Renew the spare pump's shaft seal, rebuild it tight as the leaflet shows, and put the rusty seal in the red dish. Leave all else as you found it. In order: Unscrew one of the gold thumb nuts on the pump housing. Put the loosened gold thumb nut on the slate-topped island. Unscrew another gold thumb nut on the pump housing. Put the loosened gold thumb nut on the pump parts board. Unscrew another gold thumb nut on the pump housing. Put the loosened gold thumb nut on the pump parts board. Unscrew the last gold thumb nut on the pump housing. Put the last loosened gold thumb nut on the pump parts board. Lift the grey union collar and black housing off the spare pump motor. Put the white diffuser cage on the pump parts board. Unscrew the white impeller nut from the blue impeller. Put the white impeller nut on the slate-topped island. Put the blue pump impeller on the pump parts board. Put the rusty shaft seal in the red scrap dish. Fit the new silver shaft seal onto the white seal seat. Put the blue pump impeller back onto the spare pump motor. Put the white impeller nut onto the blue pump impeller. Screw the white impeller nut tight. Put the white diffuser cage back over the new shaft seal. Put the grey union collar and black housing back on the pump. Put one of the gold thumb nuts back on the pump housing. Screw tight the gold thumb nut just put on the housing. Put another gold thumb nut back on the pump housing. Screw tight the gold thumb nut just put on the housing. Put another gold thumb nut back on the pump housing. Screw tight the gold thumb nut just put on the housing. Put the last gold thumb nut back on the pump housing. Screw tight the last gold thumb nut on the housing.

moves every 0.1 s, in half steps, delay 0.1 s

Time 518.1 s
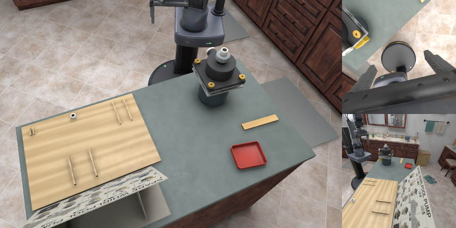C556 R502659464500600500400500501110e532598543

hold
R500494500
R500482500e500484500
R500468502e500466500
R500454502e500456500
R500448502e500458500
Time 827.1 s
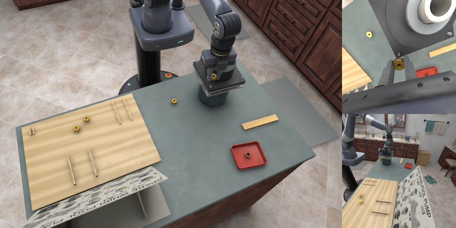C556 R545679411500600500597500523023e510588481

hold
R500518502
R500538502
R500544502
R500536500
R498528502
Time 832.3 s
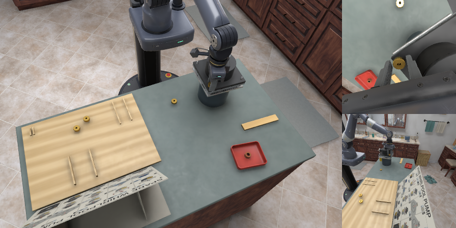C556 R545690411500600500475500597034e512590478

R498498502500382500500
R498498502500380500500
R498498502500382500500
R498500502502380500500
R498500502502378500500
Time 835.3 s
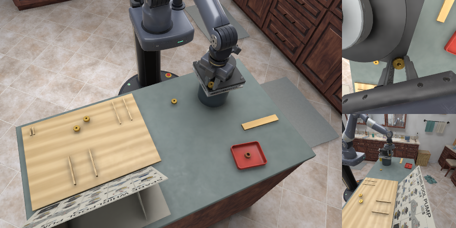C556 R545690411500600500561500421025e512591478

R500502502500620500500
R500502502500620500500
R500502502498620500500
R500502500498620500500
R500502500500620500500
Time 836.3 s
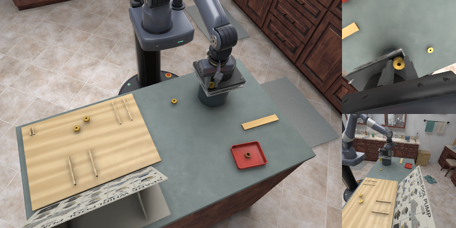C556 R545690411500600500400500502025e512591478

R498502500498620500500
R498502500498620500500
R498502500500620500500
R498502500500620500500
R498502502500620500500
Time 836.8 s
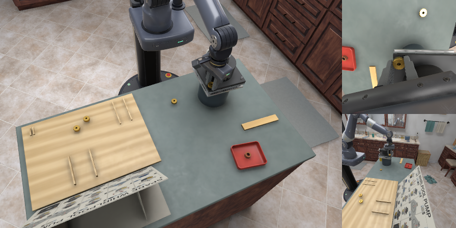C556 R545690411500600500458500591025e512591478

R498502502500620500500
R498502502500622500500
R498502502500622500500
R498502502500612500500
R498502502500570500500
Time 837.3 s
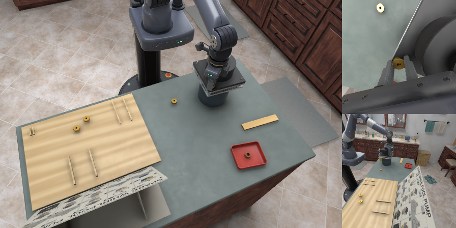C556 R545690411500600500563500577025e512591478

hold
hold
R498502502500500500500
hold
R498502502500500500510
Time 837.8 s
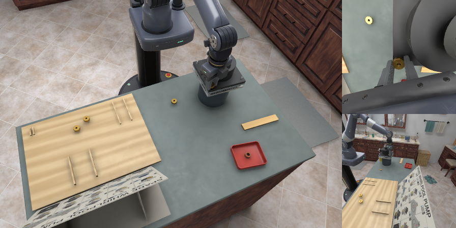C556 R545690411500600500578500562025e512591478

hold
hold
hold
R500498502500490500500
R500496502500448500500
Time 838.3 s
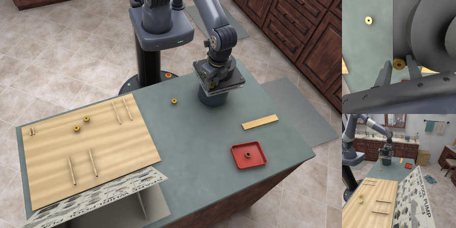C556 R545691411500600500578500563035e512591478

R498496502500406500500
R498496502500384500500
R498498502500378500500
R498498500500378500500
R498498500500380500500
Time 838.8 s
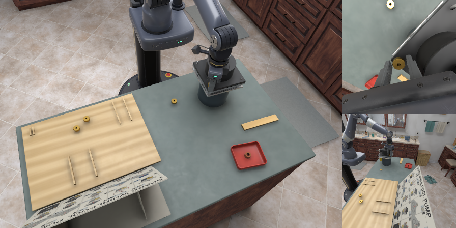C556 R545690411500600500498500600035e512591478

R498498502500378500500
R500498502500380500500
R500498502500380500500
R498498502500380500500
R498498502500380500500
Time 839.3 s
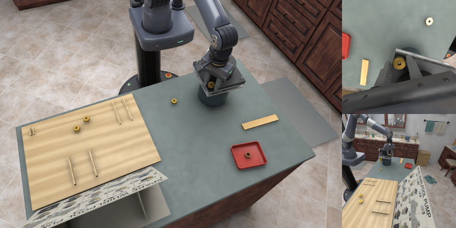C556 R545690411500600500408500540035e512591478

R498500502502382500500
R498500502502382500500
R498498502500380500500
R498498502500380500500
R500498502500380500500
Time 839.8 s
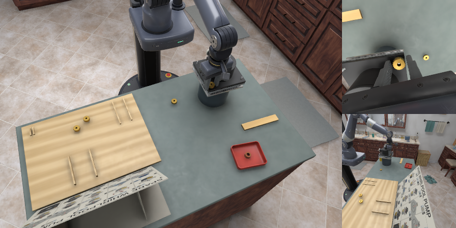C556 R545690411500600500417500445035e512591478

R500500502500382500500
R498498502500378500500
R498498502500380500500
R498498500500380500500
R498498502500380500500
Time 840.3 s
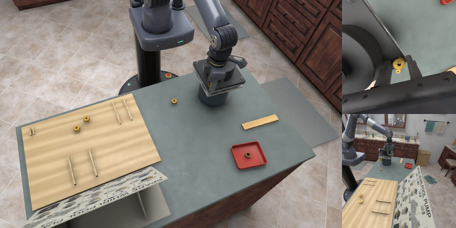C556 R545690411500600500525500403035e512591478

R498500502500380500500
R500498502500380500500
R500498502500380500500
R498498502500380500500
R498500502500386500465
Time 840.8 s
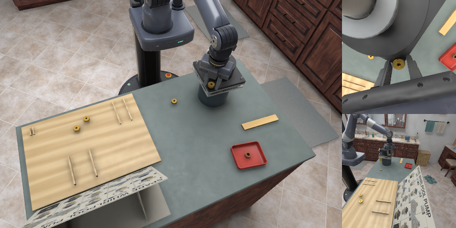C556 R545690411500600500598500481035e512591478

R498500502500430500500
R498498502500476500500
hold
R500498500500508500500
R500500500498550500500
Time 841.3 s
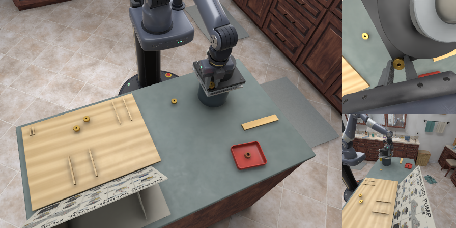C556 R545690411500600500597500522024e512591478

R500500500498594500500
R500502500500616498500
R498502500500622498500
R498504500500620500500
R498504502500622500500
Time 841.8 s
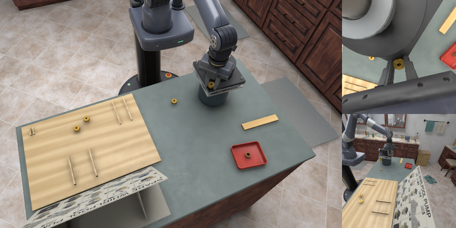C556 R545690411500600500578500437024e512591478

R498502502500622500500
R498502502500620500500
R498502502500622500500
R500502502500622500500
R500502502500620500500
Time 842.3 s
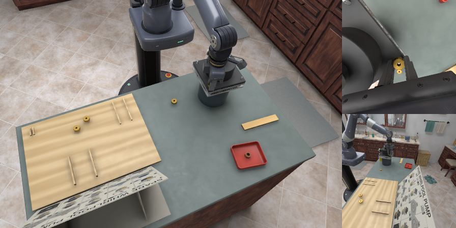C556 R545690411500600500487500401024e512591478

R498502502500620500500
R498502502500620500500
R498502502500622500500
R498502502500622500500
R500502502500620500500
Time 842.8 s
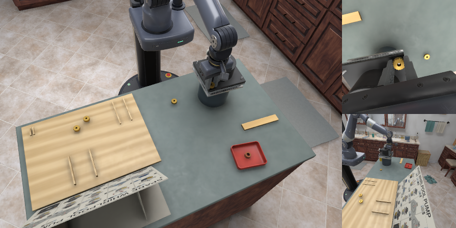C556 R545690411500600500405500469023e512591478

R500502502500622500500
R500502502500618500500
R500502502500622500500
R500502502500622500500
R500502502498620500500
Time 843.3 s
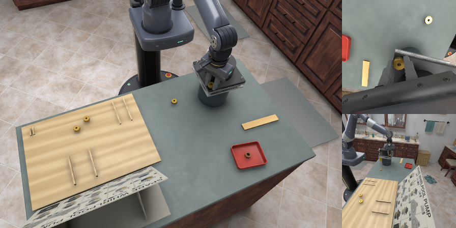C556 R545691411500600500439500580023e512591478

R500502502498620500500
R500502502500620500500
R500502502500620500500
R500502500498620500500
R500502500498612500500
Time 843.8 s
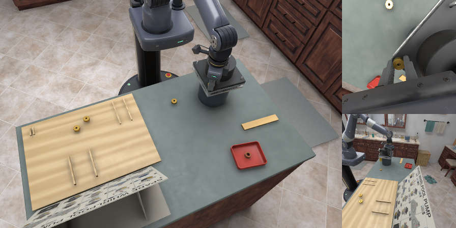C556 R545691411500600500545500589023e512591478

R500502500498570500500
R500502500500526500500
hold
hold
R500502500500498500511
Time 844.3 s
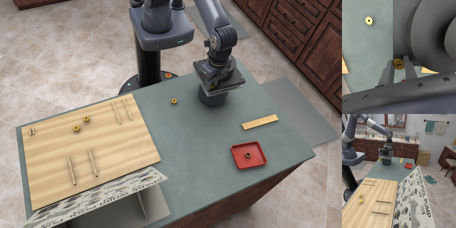C556 R545691411500600500578500562023e512591478

hold
hold
hold
R498498502498492500500
R498496502498450500500
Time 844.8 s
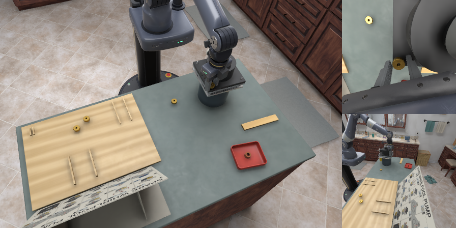C556 R545691411500600500578500563034e512591477

R497496504500406500500
R498496502502386500500
R498498502500380500500
R498498502500380500500
R498498502500380500500
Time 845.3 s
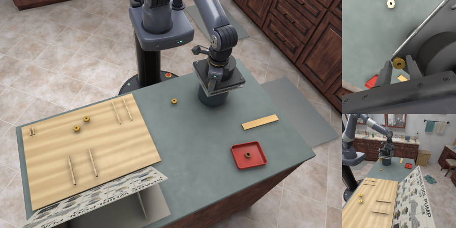C556 R545691411500600500497500600034e512591478

R500498502500380500500
R500498502500380500500
R498498502500378500500
R498500502500382500500
R498500502500380500500
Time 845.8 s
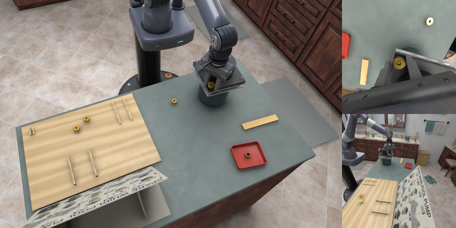C556 R545690411500600500409500541034e511591478

R498498502500380500500
R498498502500380500500
R498498502500382502500
R500498502500380502500
R500498502500378500500
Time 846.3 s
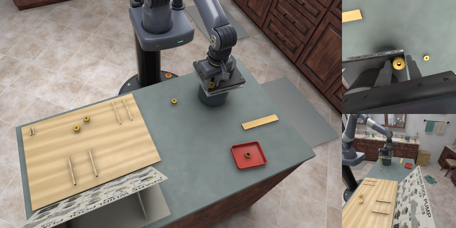C556 R545690411500600500423500436034e512591478

R498500502500378500500
R498500500500380500500
R498498502500378500500
R498498502500380500500
R498498502500380500500
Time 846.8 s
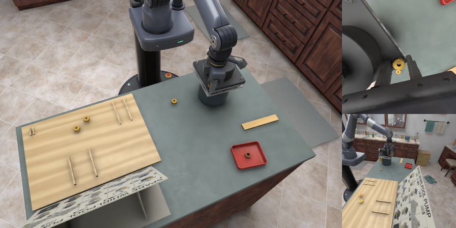C556 R545690411500600500525500403034e511591478

R500500502500378500500
R500498502500380500500
R498498502500378500500
R498498500498380500500
R498498500498388500466
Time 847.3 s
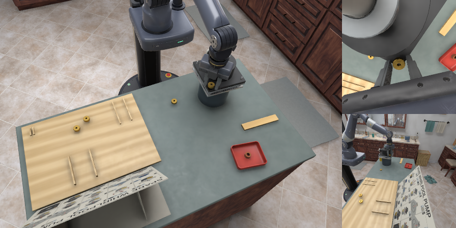C556 R545690411500600500595500470034e512591478

R498498502500432500500
R498498502500474500500
hold
R500500502500508500500
R500500502500550500500
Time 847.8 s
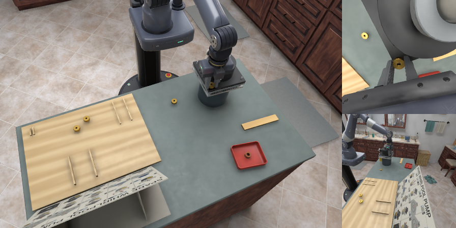C556 R545690411500600500597500522025e512591478

R500502502500594500500
R500504502500618500500
R500504502500620500500
R500504502500620500500
R500504502500620500500
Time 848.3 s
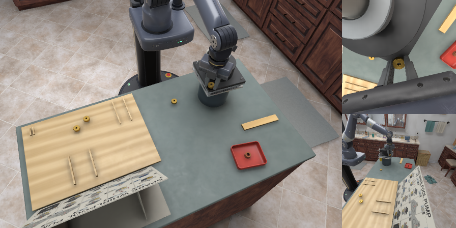C556 R545690411500600500584500445025e512591478

R500504502500622500500
R500504502500622500500
R500504502500620500500
R500504502500622500500
R500504500500622500500
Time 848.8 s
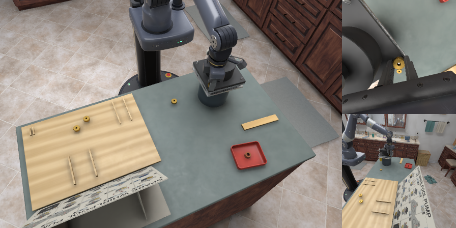C556 R545690411500600500477500403025e512591478

R500504500498622500500
R500504500498620500500
R500504500500622500500
R500504500500622500500
R500504500500620500500
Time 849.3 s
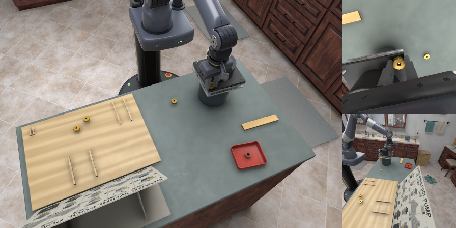C556 R545691411500600500402500480025e512591478

R500504500498620500500
R498504500498620500500
R498504500500618500500
R498504500500620500500
R498504500500622500500
